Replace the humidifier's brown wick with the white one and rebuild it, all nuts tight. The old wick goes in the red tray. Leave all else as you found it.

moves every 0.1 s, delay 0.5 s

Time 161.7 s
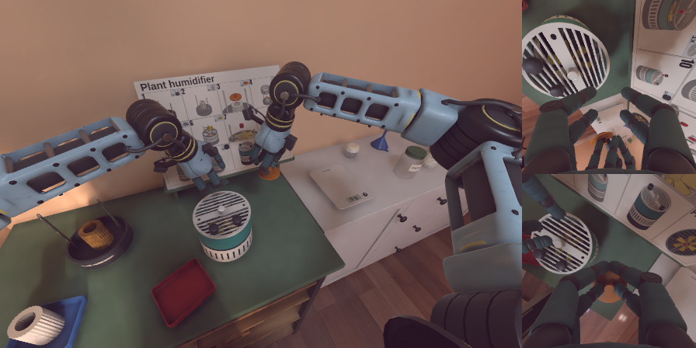C542 R504587355479597515559500581000t519494630i519507631m481515631r481486631e583542312 L473591348528588539480466592032t518524631i519476631m481476631r481524631e406547270 E480542

Ri500497499 E559503
hold
hold
hold
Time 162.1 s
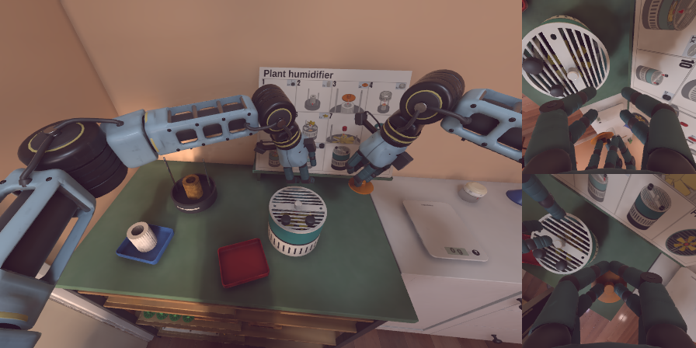C544 R565586336489597523591500542000t519494630i519507631m481515631r481486631e614541260 L535590346544588520528466590032t518524631i519476631m481476631r481524631e438547310 E510543

hold
hold
Ri500496498
L497498500t500506500i500495500m500494500r500506500
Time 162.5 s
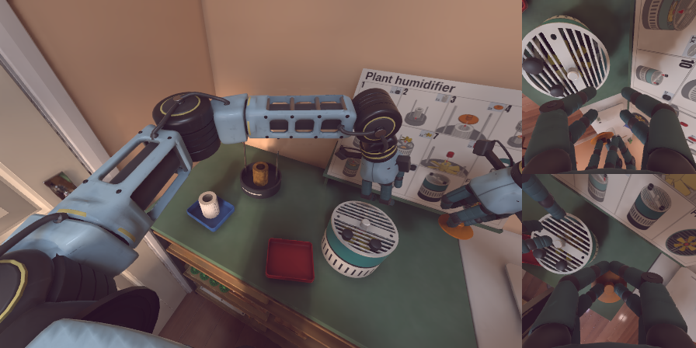C544 R597586309497597526599500510000t519494630i519508630m481515631r481486631e618541221 L571590328548588505555466576032t518524631i519476631m481476631r481524631e468546325 E528544

L491493505500501501500t500518500i500483500m500483500r500518500
Ri500496499 L483489513501502503500
L471490524501503506500r500512500
Ri500497499 L461494533501504508500
L454497539501505509500
L452498541502505510500
